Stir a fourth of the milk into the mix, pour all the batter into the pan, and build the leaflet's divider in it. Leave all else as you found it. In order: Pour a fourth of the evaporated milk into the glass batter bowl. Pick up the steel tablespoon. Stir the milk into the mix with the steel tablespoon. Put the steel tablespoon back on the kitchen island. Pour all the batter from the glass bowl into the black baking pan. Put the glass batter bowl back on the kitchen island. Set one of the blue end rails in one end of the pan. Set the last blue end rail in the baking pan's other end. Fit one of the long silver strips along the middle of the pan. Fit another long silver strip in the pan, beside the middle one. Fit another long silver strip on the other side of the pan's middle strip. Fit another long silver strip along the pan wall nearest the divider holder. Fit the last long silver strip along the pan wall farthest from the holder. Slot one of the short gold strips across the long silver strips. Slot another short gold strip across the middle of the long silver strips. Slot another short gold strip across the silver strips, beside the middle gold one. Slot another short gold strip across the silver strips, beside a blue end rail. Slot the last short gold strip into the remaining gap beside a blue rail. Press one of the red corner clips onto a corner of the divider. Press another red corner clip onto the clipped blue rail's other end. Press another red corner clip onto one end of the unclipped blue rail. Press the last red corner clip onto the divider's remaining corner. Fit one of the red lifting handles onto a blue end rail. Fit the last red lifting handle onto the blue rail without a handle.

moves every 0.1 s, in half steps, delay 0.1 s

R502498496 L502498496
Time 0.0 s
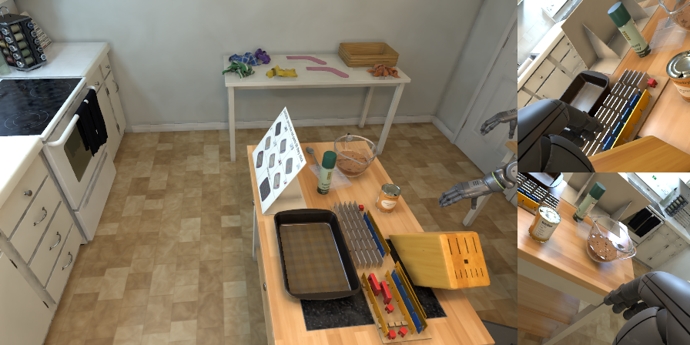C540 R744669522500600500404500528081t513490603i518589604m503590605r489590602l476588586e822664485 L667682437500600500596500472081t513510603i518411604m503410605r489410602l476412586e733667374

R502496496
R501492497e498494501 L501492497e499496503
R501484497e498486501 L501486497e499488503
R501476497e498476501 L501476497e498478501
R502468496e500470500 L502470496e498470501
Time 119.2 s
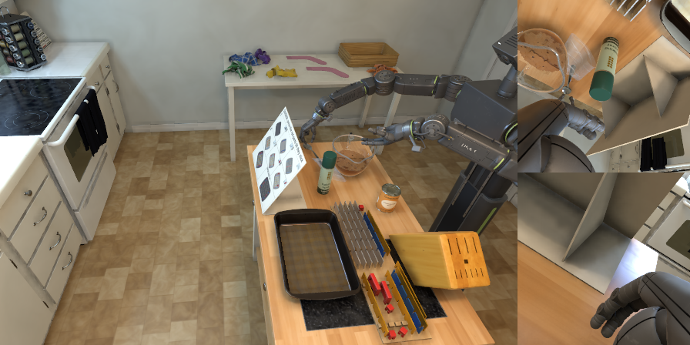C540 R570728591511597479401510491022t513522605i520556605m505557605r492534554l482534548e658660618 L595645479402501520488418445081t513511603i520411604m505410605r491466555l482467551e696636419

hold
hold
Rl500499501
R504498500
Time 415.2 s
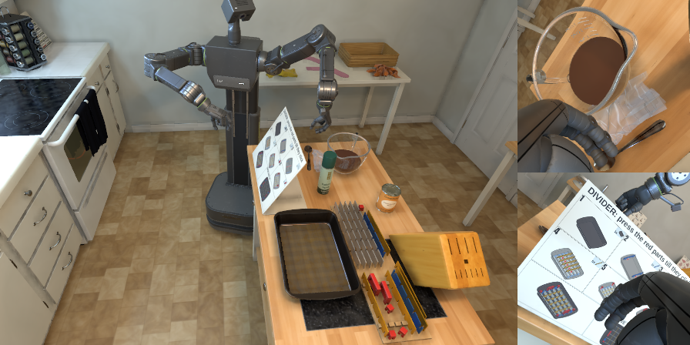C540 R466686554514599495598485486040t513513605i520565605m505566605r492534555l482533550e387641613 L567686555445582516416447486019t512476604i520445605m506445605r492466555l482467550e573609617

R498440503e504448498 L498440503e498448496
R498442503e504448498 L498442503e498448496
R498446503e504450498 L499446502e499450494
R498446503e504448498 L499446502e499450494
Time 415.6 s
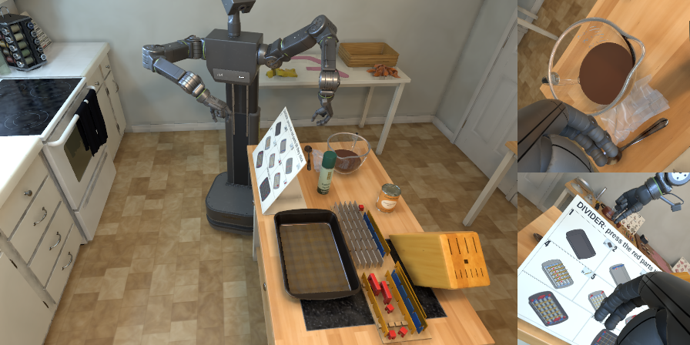C540 R466676555514599495598485486040t513513605i520565605m505566605r492534555l482533550e387632613 L567676555445582516416447486019t512476604i520445605m506445605r492466555l482467550e573599617

R498446503e504450498 L498446503e499450494
R498446503e504450498 L498446503e498448496
R498446503e504450498 L497444505e498448496
R498452503e504452498 L498450503e499450494
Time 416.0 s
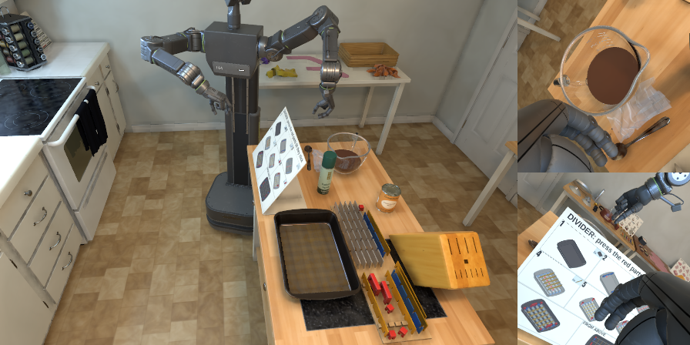C540 R466667554514599495598485486040t513513605i520565605m505566605r492534555l482533550e387623613 L567667555445582516416447486019t512476604i520445605m506445605r492466555l482467550e573590617

R498464503e504460498 L498462503e498458492
Le498476492
hold
hold
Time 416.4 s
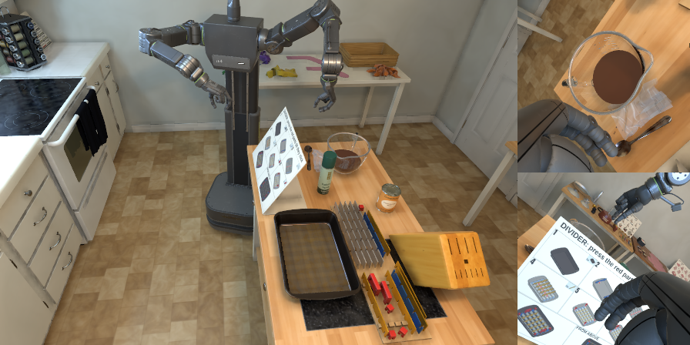C540 R465660555514599495598485486040t513513605i520565605m505566605r492534555l482533550e387615613 L567660555445582516416447486019t512476604i520445605m506445605r492466555l482467550e573583617

hold
hold
hold
hold
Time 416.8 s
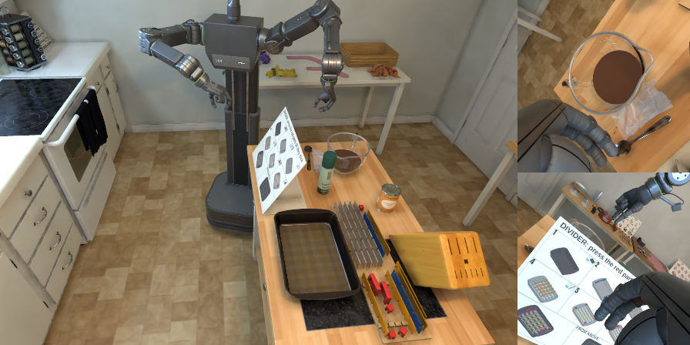C540 R466660554514599495598485486040t513513605i520565605m505566605r492534555l482533550e387615613 L567660555445582516416447486019t512476604i520445605m506445605r492466555l482467550e573582617

L500498500494506501500
L501502491488512500500
L503504480478522501500
L503506469469532500500
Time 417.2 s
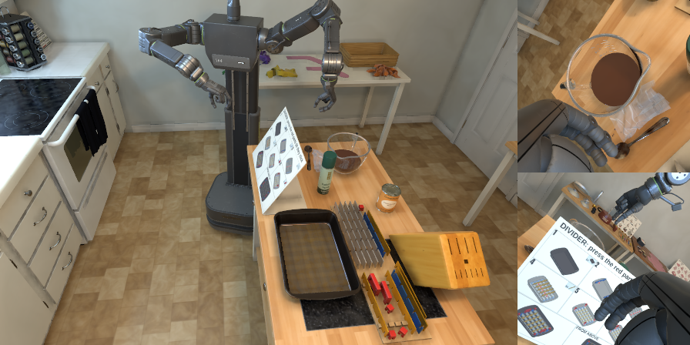C540 R465660554514599495598485486040t513513605i520565605m505566605r492534555l482533550e387615613 L568660554446583515416447490019t512476604i520445605m506445605r492466555l482467550e573583617

L501504456461544499500
L496500446450556497500
L489492434439566495500
L476478424427578492500e546536528
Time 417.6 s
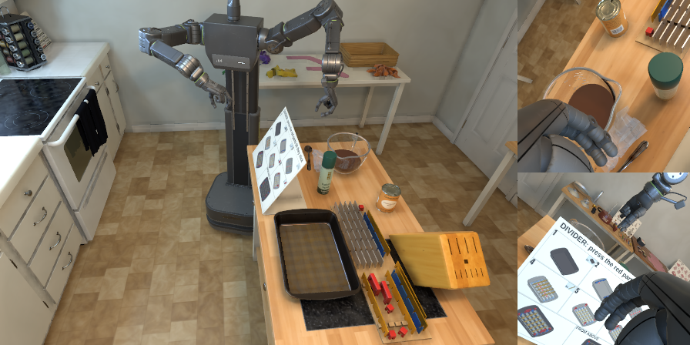C540 R466660554514599495598485486040t513513605i520565605m505566605r492534555l482533550e387615613 L568662547449585510417448521019t512476604i520445605m506445605r492466555l482467550e577585620

L460460416416588488500e549544531
L441436417403596485500
L421410423391602479500
L405378437377604471500
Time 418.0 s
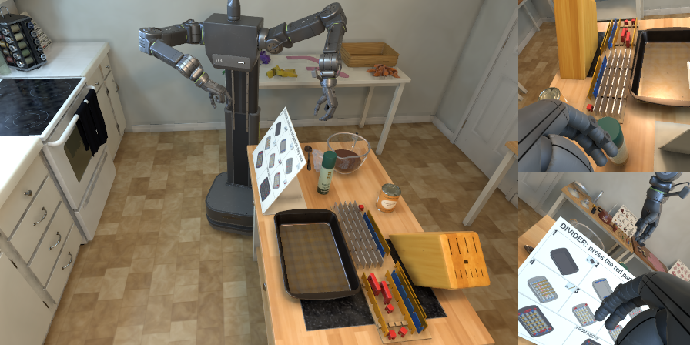C540 R466660554514599495598485486040t513513605i520565605m505566605r492534555l482533550e387615613 L563657532456589494440476577019t512476604i520445605m506445605r492466555l482467550e585591625

L408352462365598468500e550576540
L443354490369576473500e551588546
L495394511395546487500
L528446520425526500500e535586538
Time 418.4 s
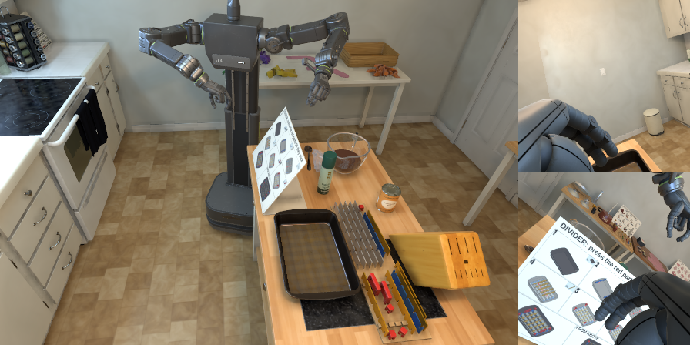C540 R465660554514599495598485486040t513513605i520565605m505566605r492534555l482533550e387615613 L550634522457578455494548588019t512476604i520445605m506445605r492466555l482467550e593602632

L530486521448520508500e526590523
L507510519460524511500e516590508
L471524520469532509500e508586491
R496498502 L437534522474540505500e498580477
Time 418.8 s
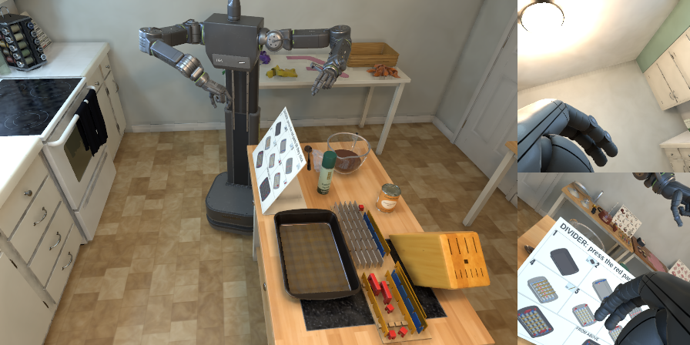C540 R466660555514599495598485486040t513513605i520565605m505566605r492534555l482533550e387615613 L554627524448556436504577564019t512476604i520445605m506445605r492466555l482467550e598616638

Re506500499 L408538528477550500500e490572463
L386540533481556493500e484562450
L369540541483564485500e477546439
L359542545486568477500e469534432
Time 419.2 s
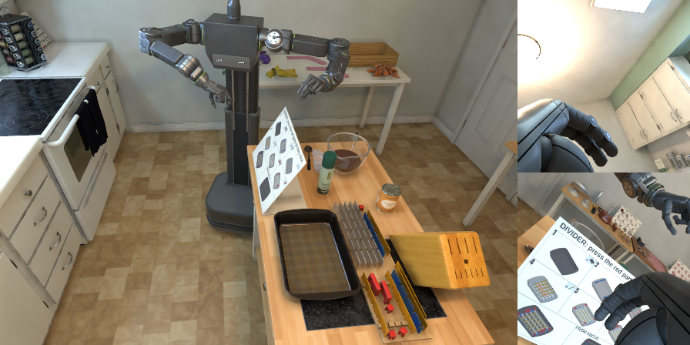C540 R465660554514599495598485486040t513513605i520565605m505566605r492534555l482533550e387615613 L540633527431546444518585549019t512476604i520445605m506445605r492466555l482467550e597629633

L361544550488568469500e465516427
L370546554493568463500e463500427
L387548557494564456500e462484429
L409548556496560450500e461472434
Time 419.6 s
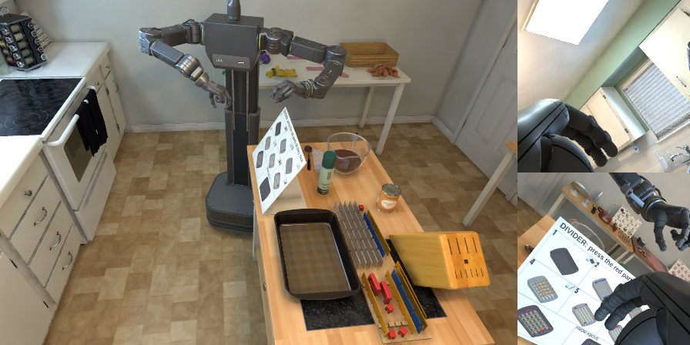C540 R466660554514599495598485486040t513513605i520565605m505566605r492534555l482533550e387615613 L517641536422555470547583529019t512476604i520445605m506445605r492466555l482467550e592633621

L431548551494554445500e462462439
Re504504498 L455546543496548441500e463454446
L476542535497540440500e465450457
L496536526496532441500e468450464
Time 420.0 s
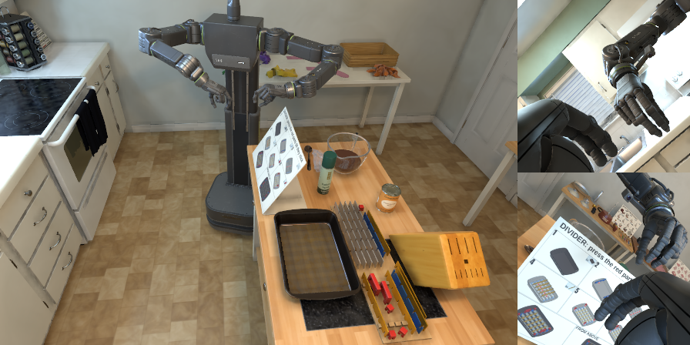C540 R465660554514599495598485486040t513513605i520565605m505566605r492534555l482533550e387615613 L503651545436577493576564506019t512476604i520445605m506445605r492466555l482467550e586627611

L509528520497524444500e471450470
L518522513497518448500e474452477
L522516506495514455500e475454480
L524510503495510462500
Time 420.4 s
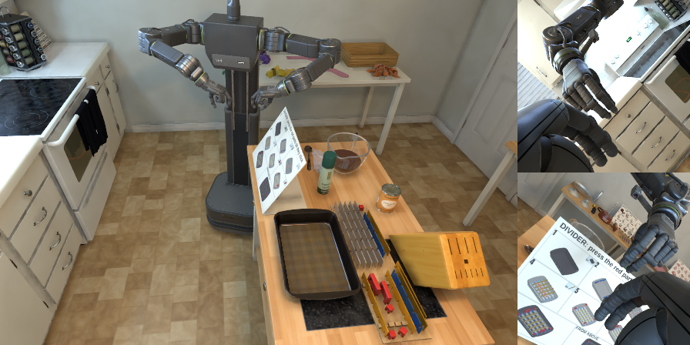C540 R465660554514599495598485486040t513513605i520565605m505566605r492534555l482533550e387615613 L505658549464593499593536491019t512476604i520445605m506445605r492466555l482467550e582619607

L522504502497506470500
L515502502499504478500
L508500503498502487500
hold
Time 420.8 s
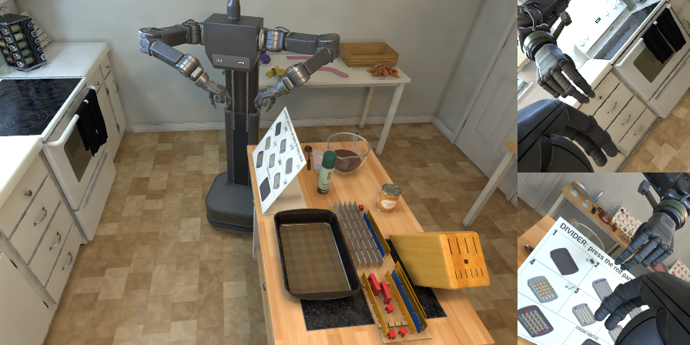C540 R465660554514599495598485486040t513513605i520565605m505566605r492534555l482533550e387615613 L510660548482598499597517486019t512476604i520445605m506445605r492466555l482467550e579614605

hold
hold
hold
Lt500503501i500496501m500499500r500500501
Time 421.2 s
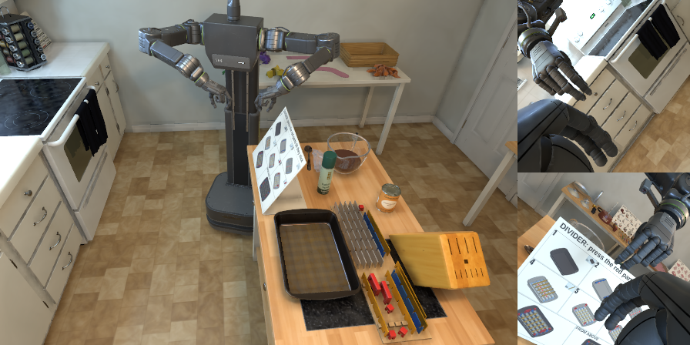C540 R466660554514599495598485486040t513513605i520565605m505566605r492534555l482533550e387615613 L510660548485599499598515485019t512476604i520445605m506445605r492466555l482467550e579613605

Lt500512502i500485503m499491502r500503508l500500502
Lt500524501i498477501m499479502r499496529l501501519
Lt500530499i498471498m498472501r497468545l498483538
Lt500524497r497446538l493454536
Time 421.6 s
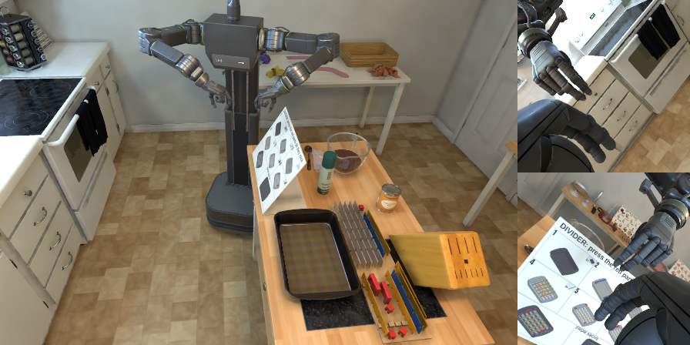C540 R466660554514599495598485486040t513513605i520565605m505566605r492534555l482533550e387615613 L510660548485599499598515485040t512487606i520432608m505436607r492469565l482469554e579613605

Li499488497m499484497r498452520l493449520
Lm499492498r501470503l496461500
Lr501487498l500484495
Ll500492496
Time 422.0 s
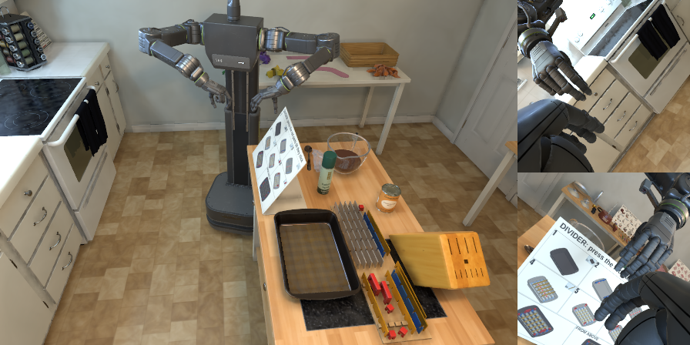C540 R466660554514599495598485486040t513513605i520565605m505566605r492534555l482533550e387615613 L510660548485599499598515485081t512510603i518412604m504412605r489416604l476420590e579613605

Lm500499500
Rt500498500i500503501m500501500r500500501
Rt500491501i500511502m500507501r500497508l500500502
Rt500483500i499516501m499515501r498508532l501500520
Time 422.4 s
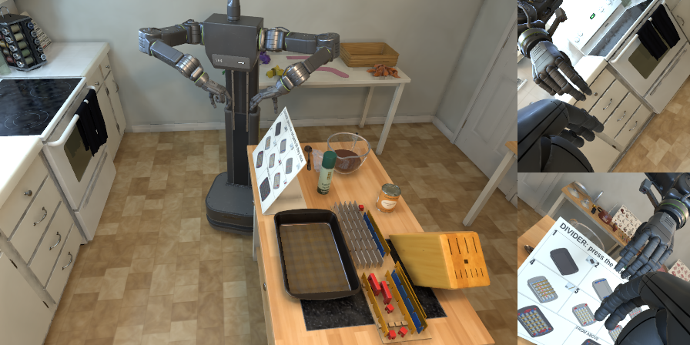C540 R466660554514599495598485486041t513513605i520566605m505566605r492534555l482533550e387615613 L510660548485599499598515485081t512510603i518411604m503411605r489410602l476413586e579613605

Rt500480498i498519498m498520500r497531545l498517538
Rt500484498i498514497m498518499r496554538l493545537
Rm499511499r498547518l493554518
Rr501531502l495538501
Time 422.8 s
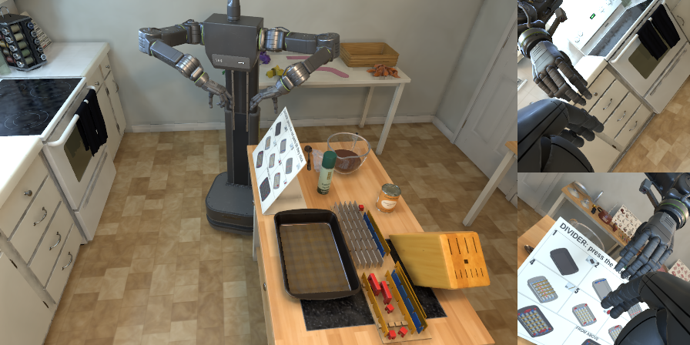C540 R466660554514599495598485486080t512493604i518586605m504585606r489558601l480546587e387615613 L510660548485599499598515485081t512510603i518411604m503410605r489410602l476412586e579613605

Rr501513498l500515495
Rl500507496
hold
Rl500503498
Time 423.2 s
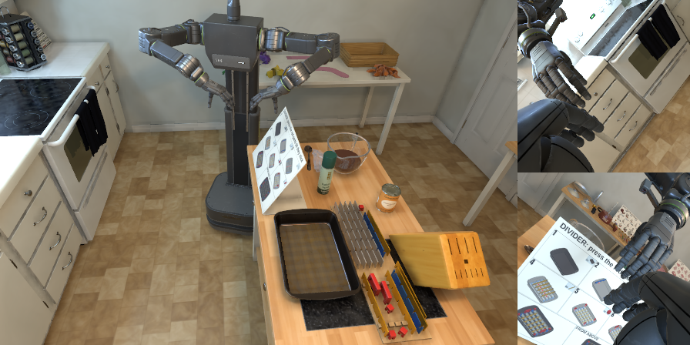C540 R466660554514599495598485486081t512489603i518589604m503590605r489589603l476585587e387615613 L510660548485599499598515485081t512510603i518411604m503410605r489410602l476412586e579613605

hold
hold
hold
hold
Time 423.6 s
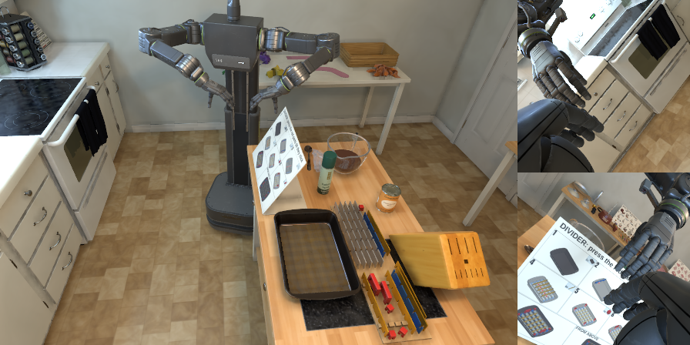C540 R466660554514599495598485486081t512489603i518589604m503590605r489590602l476588586e387615613 L510660548485599499598515485081t512510603i518411604m503410605r489410602l476412586e579613605

hold
hold
hold
hold
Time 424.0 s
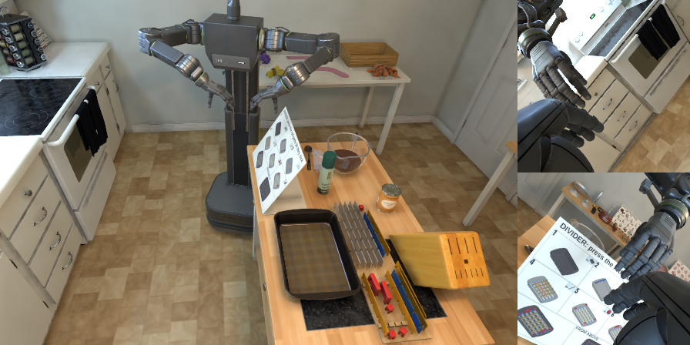C540 R466660554514599495598485486081t512489603i518589604m503590605r489590602l476588586e387615613 L510660548485599499598515485081t512510603i518411604m503410605r489410602l476412586e579613605

hold
B498503499
B496507498
B494511497
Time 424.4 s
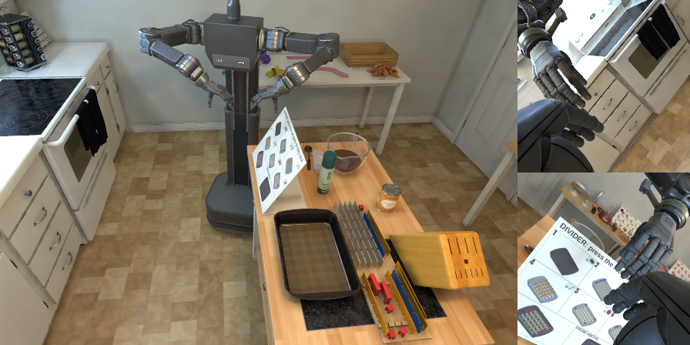C540 R466660555514599495598485486081t512489603i518589604m503590605r489590602l476588586e387615613 L510660548485599499598515485081t512510603i518411604m503410605r489410602l476412586e580613605

B491514496
B489518494
B487523493
B484527492
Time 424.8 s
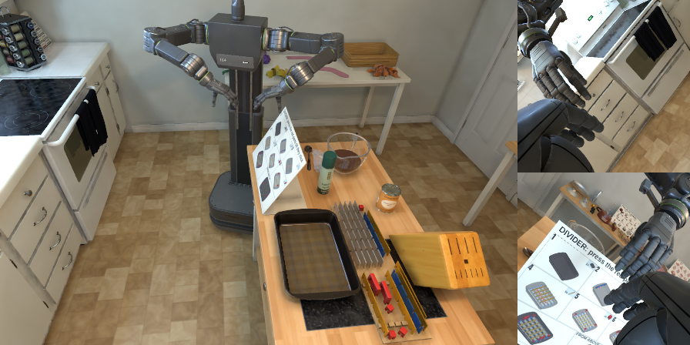C540 R470660557514599494598485485081t512489603i518589604m503590605r489590602l476588586e393615617 L515660550485599499598515484081t512510603i518411604m503410605r489410602l476412586e585613606

B482530491
B480534490
B478537489
B476541487
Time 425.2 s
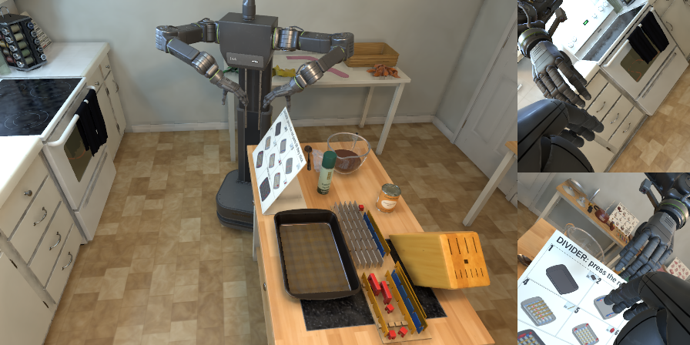C540 R481660562514599494597485482081t512489603i518589604m503590605r489590602l476588586e405615624 L526660554485599499597515481081t512510603i518411604m503410605r489410602l476412586e597613608

B474544486
B473547486
B471549485
B469552484
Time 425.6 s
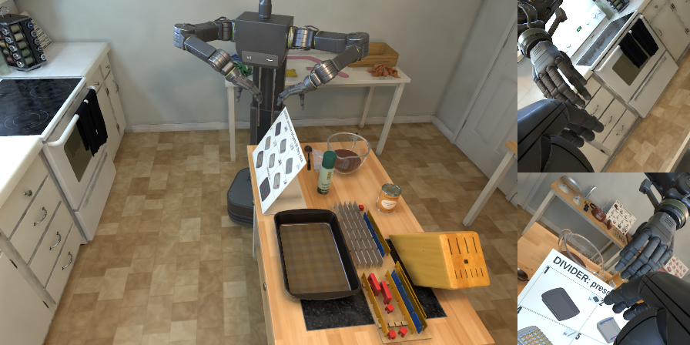C540 R497660568514599494596485478081t512489603i518589604m503590605r489590602l476588586e423615633 L541660559485599500596515477081t512510603i518411604m503410605r489410602l476412586e615613610

B468555484
B467557483
B466559482
B465561482
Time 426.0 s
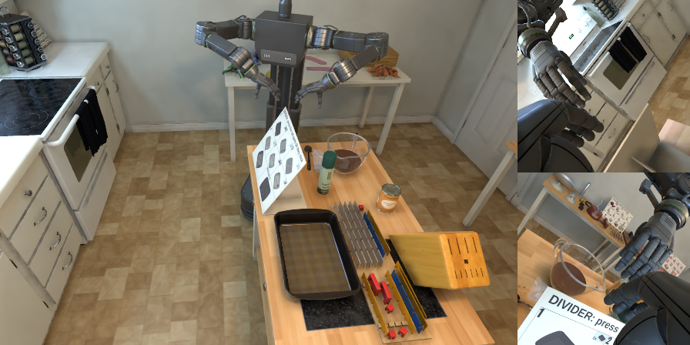C540 R517660576513599493595485473081t512489603i518589604m503590605r489590602l476588586e447615644 L561660564485599500595515473081t512510603i518411604m503410605r489410602l476412586e637613611

B464562481
B463563481
B463564481
B463565480
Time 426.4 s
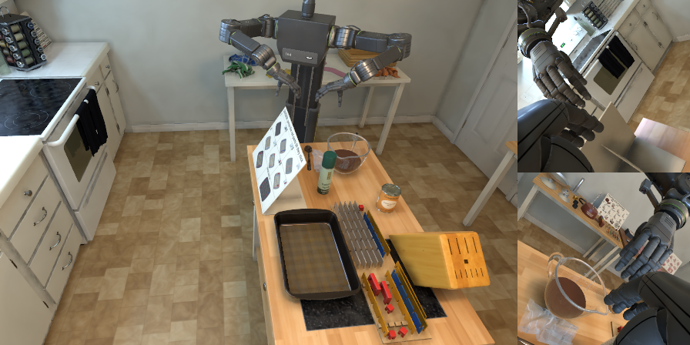C540 R540660582513599492594485468081t512489603i518589604m503590605r489590602l476588586e474615655 L583660568485599501593515467081t512510603i518411604m503410605r489410602l476412586e662613611

B462565480
B462566480
B462566480
B462565480
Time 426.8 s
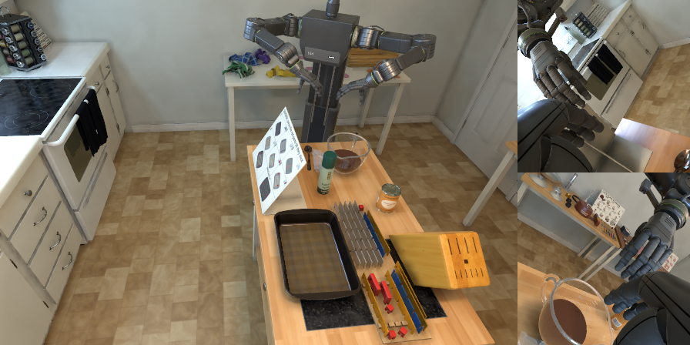C540 R565660588512599491592485463081t512489603i518589604m503590605r489590602l476588586e503615664 L607660572485599502591515462081t512510603i518411604m503410605r489410602l476412586e688613610

B463564481
B464563481
B464562481
B464561482
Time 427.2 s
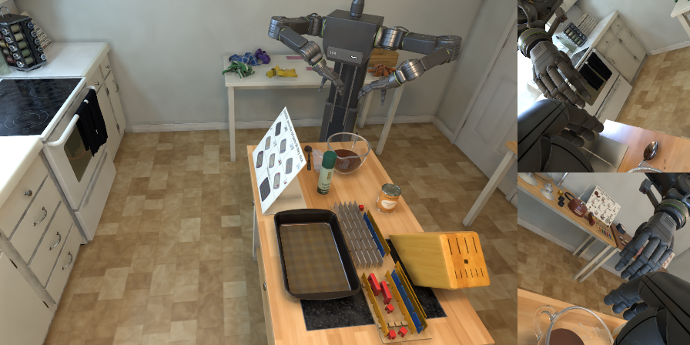C540 R591660593512599491589485457081t512489603i518589604m503590605r489590602l476588586e533615672 L631660574485599503589515457081t512510603i518411604m503410605r489410602l476412586e714613607

B465559482
B467557482
B468555483
B469553484
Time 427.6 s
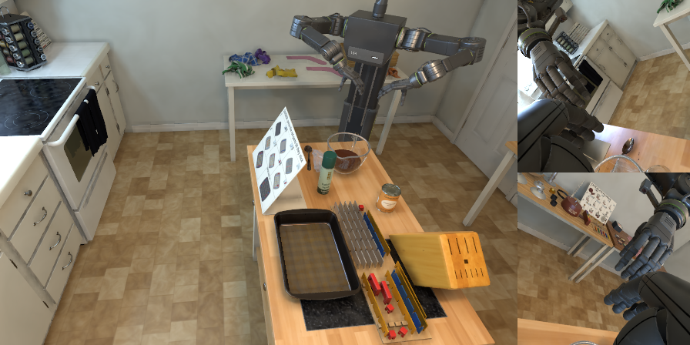C540 R614660596511599490587485452081t512489603i518589604m503590605r489590602l476588586e561615678 L654660574485599504586515452081t512510603i518411604m503410605r489410602l476412586e738613603

B471551485
B472548486
B474544487
B476541487
